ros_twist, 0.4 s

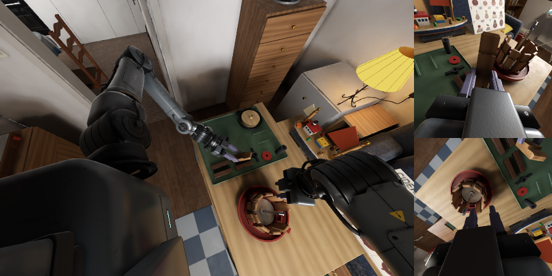R 439 24 317, 0 0 -100, 42 91 0, 30. L 385 220 187, 67 -62 -41, -68 -74 0, 33. Base. Camera 180 59 825, 14 42 -90, 95 -32 0

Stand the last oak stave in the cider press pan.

right_twist: {linear: {x: -0.070, y: 0.078, z: 0.016}, angular: {x: -0.01, y: 0.00, z: 1.15}}
right_gripper: {position: 0.030}
left_twist: {linear: {x: -0.032, y: -0.219, z: 0.060}, angular: {x: -0.61, y: -0.53, z: -0.53}}
left_gripper: {position: 0.023}
cmd_vel: {linear: {x: 0.000, y: 0.000}, angular: {z: 0.000}}
